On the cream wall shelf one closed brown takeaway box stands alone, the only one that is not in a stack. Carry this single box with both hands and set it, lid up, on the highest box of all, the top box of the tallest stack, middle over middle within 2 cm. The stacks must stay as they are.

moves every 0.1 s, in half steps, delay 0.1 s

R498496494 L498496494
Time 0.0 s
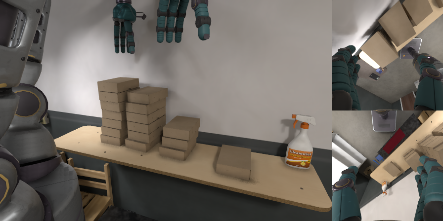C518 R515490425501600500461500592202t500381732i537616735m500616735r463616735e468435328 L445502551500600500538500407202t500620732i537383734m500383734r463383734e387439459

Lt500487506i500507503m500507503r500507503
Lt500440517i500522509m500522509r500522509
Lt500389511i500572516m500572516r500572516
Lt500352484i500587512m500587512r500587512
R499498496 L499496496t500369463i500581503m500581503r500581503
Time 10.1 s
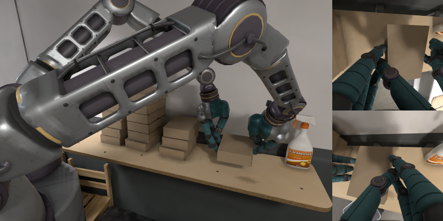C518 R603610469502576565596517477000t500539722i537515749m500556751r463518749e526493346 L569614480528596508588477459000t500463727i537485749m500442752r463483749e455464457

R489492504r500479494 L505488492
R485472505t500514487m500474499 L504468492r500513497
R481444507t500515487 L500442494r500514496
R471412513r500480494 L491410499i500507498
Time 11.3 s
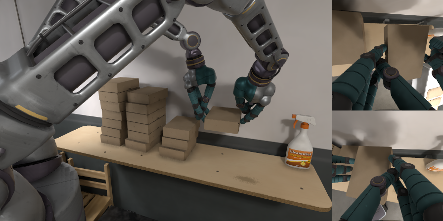C518 R587572478503575566596517476000t500538722i537515749m500556751r463516749e508468346 L551575489529595509588477458000t500463727i537485749m500442752r463485749e426446457

R404422547501500504500t500514487m500474499 L426422537
R401430548 L424426538
R399432549t500515488m500475498r500478493 L422430538498502501500
R397434550 L422432537
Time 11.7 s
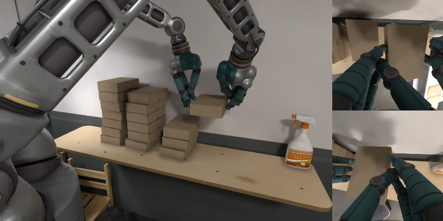C518 R568555488504575565595516475000t500537722i537515749m500555752r463515749e494455349 L533559499530595508587476458000t500463727i537485749m500442752r463485749e405439455

R395438551 L421434539
R396440552500500506500m500475498 L419438540
R394442553t500518485 L415442541r500514496
R392444554t500517485m500474499 L415444541
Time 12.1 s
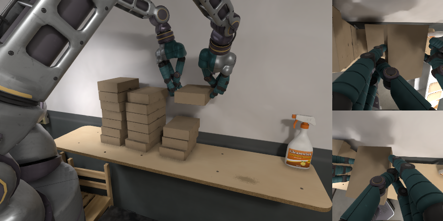C518 R550544497504576565595517475000t500538722i537515749m500555751r463515749e483449352 L515547508529595508587477457000t500463727i537485749m500442752r463485749e391436452

R389448553501500504500r500478494 L413446542499502498500
R389450553t500517485 L413448542
R387452553m500474499 L411450543
R389454553502500506500t500517486r500476493 L409452543
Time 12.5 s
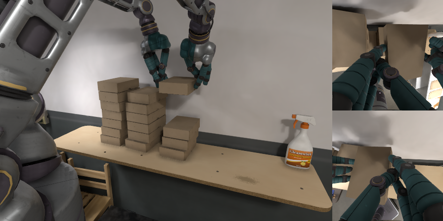C518 R531534507505576565595516474000t500538722i537515749m500556752r463516749e471444356 L496538518530595508587476456000t500463727i537485749m500442752r463486748e378434448

R387456553502502506500t500515488m500474498r500477493 L412456544498502501500r500514497
R387460553t500518486 L410458545i500508498
R386462556t500515488 L410462545
R384464556t500517486 L408462546r500512497
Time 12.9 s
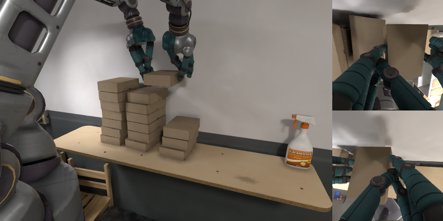C518 R512526517505576565595517473000t500539722i537515749m500556751r463515749e460442361 L476530529530595507586476456000t500463727i537484749m500442752r463485749e371433444

R384464555t500514488m500473499 L407464544500502500500r500514496
R384466555 L406466545i500509497
R384468555503502503500t500514487 L406470545
R384472555m500473499r500478493 L408474546r500510497
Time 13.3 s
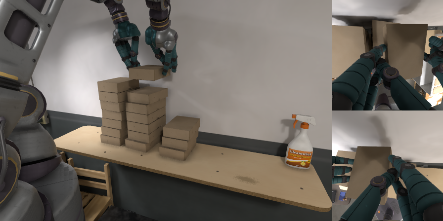C518 R492520528505576565595517473000t500538722i537515749m500557752r463515749e449441367 L456524540529595507586477455000t500463727i537485748m500442752r463487749e366433442

R382476555t500514488r500478492e436512546 L406478546i500509498
R384478555m500474498 L406482546500502500500i500511497
R380484556503502503500 L404484547
R382490555t500518486 L406492546i500510498
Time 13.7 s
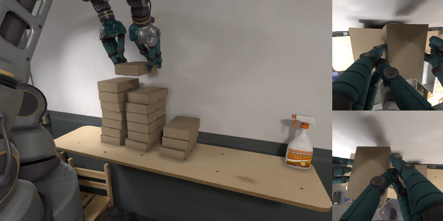C518 R474517537505576565595517472000t500537722i537515749m500556752r463513748e439443373 L439520549529595507586477455000t500463727i537485749m500442752r463486749e365433442

R384496555t500517486r500479493 L409498543i500510498
R396506548m500474498r500478493 L420508537
R410514541504500505500t500516486m500473499 L434516530500502500500r500510496
R431524527 L456528518
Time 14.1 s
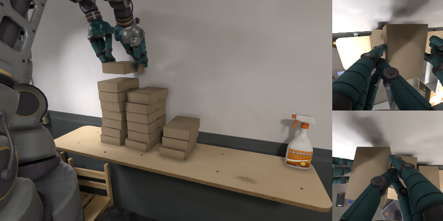C518 R452518548507576564594516471000t500539722i537515749m500556751r463513748e426448383 L417521561530595506586476454000t500463727i537485749m500442752r463486749e367434446

R451528518t500516485 L474532509
R469530507m500474499 L491534499r500512496
R477526502t500516486r500479494 L502528493r500510498
R483520500m500474498 L507520491i500511497
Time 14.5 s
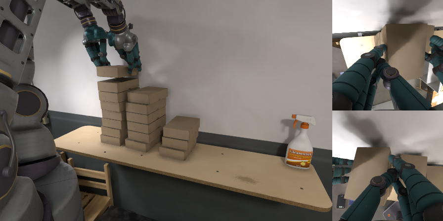C518 R446525552506576565594517471000t500538722i537515749m500557752r463513748e424449385 L411528564529595506586477454000t500463727i537485749m500442752r463487747e368435448

R485514499t500517486r500480494 L507516491
R485508501t500514489r500480494 L505512492
R484506502t500517486m500474498 L507508491i500511497
Rt500514488m500473498 L507502491
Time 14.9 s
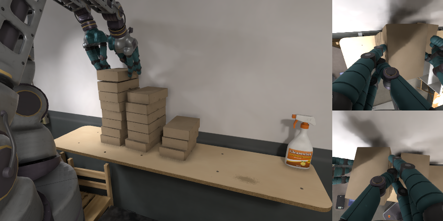C518 R446528552506576565594517471000t500538722i537515749m500556751r463513748e424450385 L411531564529596506586477454000t500463727i537485749m500442752r463487748e369435448

Rt500517486m500473499 Lr500509498
Rt500516485m500472499r500481494 Lr500509498
Rm500472499 Lr500508498
Rm500474499
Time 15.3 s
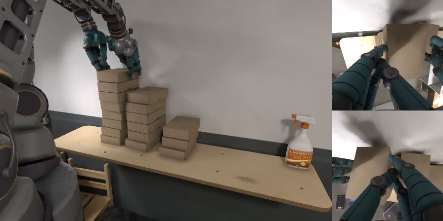C518 R446529552506576565594517471000t500538722i537515749m500556752r463514748e424450385 L411532564529596507586478454000t500463727i537485749m500442752r463487749e368435448

R485496499t500517486 L507498491
R485500499m500474498 L507502491
Rr500482495 Lr500507498
Rt500515488
Rt500517487m500474498
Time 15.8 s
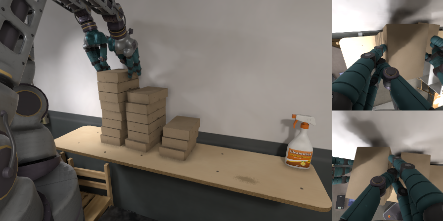C518 R445529552506576565594517471000t500538722i537515749m500556751r463514749e424450385 L411533564529596507586478454000t500463727i537485749m500442752r463486749e369435448

R485498501t500514488m500473498r500483495 Li500511496r500507498
Rt500517486
R487500500t500516486m500472499 L507498491r500506498
R496502499 L502500493i500512497
R503504497t500516485r500484495 L497500497i500514496
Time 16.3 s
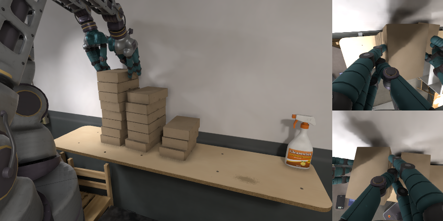C518 R446529552506576565594517471000t500539721i537515749m500557751r463513749e424450385 L411533564528596506586478454000t500463727i537485748m500442752r463487748e369435448

R513508495t500516486m500473499 L489502500
R521508493r500489496 L484502504i500511497
R528504488m500473498r500493498 L479498506i500507498
R529492481t500517486r500495498 L476490504i500503500r500495502
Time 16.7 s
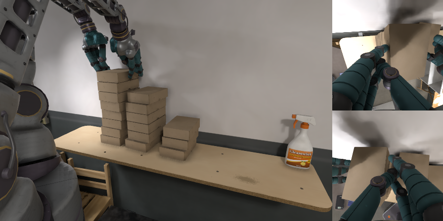C518 R449531551505576565594518472000t500538722i537515749m500557752r463500744e427449385 L408534566529595506585477454000t500463727i537495746m500442752r463492747e370436450

R527476475t500514489r500510503 L474474499i500494502r500494502
R519456470m500474497r500514504 L474460492i500490503
R507436466m500473498r500515504 L472438482502500499500i500491502
R496422459m500472498r500508502 L475424471r500499500
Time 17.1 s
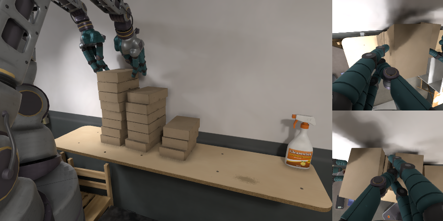C518 R455526547504575566594519472000t500539721i537515749m500556751r463509747e430446379 L403529566530595506585476453000t500463727i537490748m500442752r463486749e368435448

R486414454t500513488m500471498 L475412460i500497501
R482412451m500473499 L475412454
R479420454m500471499 L477420455t500482487m500542497
R481434460t500514487m500474500 L481436460t500483487
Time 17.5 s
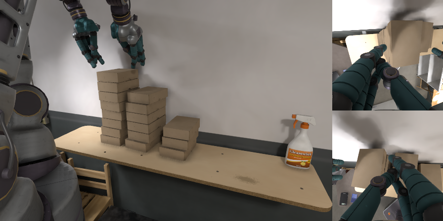C518 R452509539504575566594520472000t500539721i537515749m500556751r463514748e428440370 L398512559530595507585477453000t500463727i537485749m500442752r463486749e361433440

R485454471m500473500 L487456469t500483486m500541498
R489472483t500515487m500474499 L493470479t500482485m500539497
R495484491m500474499 L496484489t500480482m500537498
Rt500522481m500476499 Lt500477480m500541496
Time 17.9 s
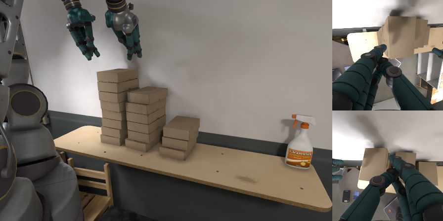C518 R450501533505575566594519471000t500537722i537515749m500557752r463514748e427438366 L396504554530595507585477453000t500470730i537485749m500446753r463486749e359433437

Rt500516487m500475498 Lm500522499
Rt500518486 Lt500474478
Rt500515489m500473497 Lt500466470m500529498
Rt500517487 Lt500471474m500520499
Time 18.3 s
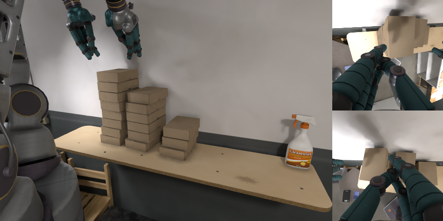C518 R450501534505575566594519471000t500538722i537515749m500556752r463514748e427438366 L396504554530595506585476453000t500472730i537485749m500448753r463486749e359433437

Rt500514488m500474498 Lt500468470m500528498
R499496492m500472498 L499496492t500474476m500519499
Rm500473499 Lm500527498
Rt500513488m500471499 Lm500519499
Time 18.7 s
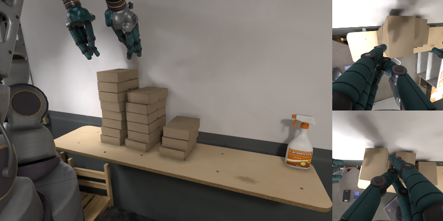C518 R450501533505575566594519471000t500539721i537515749m500556751r463514748e427437366 L396504553530595506585476453000t500473729i537485749m500449753r463486749e359433437

Rm500473500 Lt500472476m500526498
Rm500473499 Lt500472477m500519499
Rm500474498 Lm500525498
Rt500515488 Lt500471476
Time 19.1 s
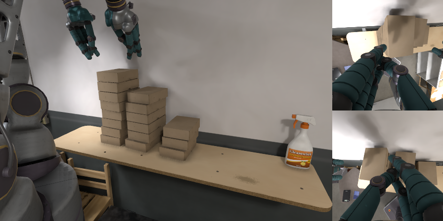C518 R450501533505575566594519471000t500537722i537515749m500556752r463514748e427437366 L396504553530595506585476453000t500475729i537485749m500451753r463486749e359433437

Lt500472477m500518499
R498496494 Lm500525498
Rm500474499 Lt500471476m500518499
Rt500514487 Lt500472477
hold
Rm500474499 Lt500471476
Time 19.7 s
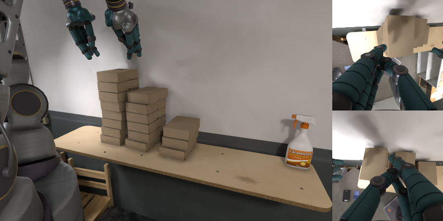C518 R450501533505575566594519471000t500537722i537515749m500556752r463514748e427437365 L396504553530595506585476453000t500474729i537485749m500451753r463486749e359433437

Rt500515488 Lt500472477m500525498
Rm500475498 L500496494m500518499
Lt500471476m500525498
Rt500516488 Lt500472477m500518499
Rt500517486m500475498 Lm500525498
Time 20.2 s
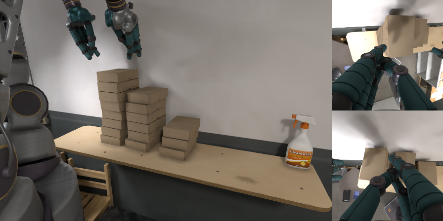C518 R450501533505575566594519471000t500538722i537515749m500555751r463514748e427437366 L396504553530595506585476453000t500475729i537485749m500451753r463486749e359433436

Rt500514488m500474498 Lt500471476
Rt500514488m500473499 Lt500472477m500518499
Rt500514488m500472499
Rt500514487 Lt500471476m500525498
Rt500514488m500474499 Lt500472477m500518499
Lm500525498
Rm500474498 Lt500471476m500518499
Rt500515488 Lt500472477m500525498
Rt500515489 Lm500518499
Rt500515488 Lt500471476m500525498
Lt500472477m500518499
Rm500474499 Lm500525498
Rt500514487 Lt500471476m500518499
Rt500514488 Lt500472477m500525498
Lm500518499
Rm500474498 Lt500471476m500525498
Rt500514489 Lt500472477m500518499
Lm500525498
done
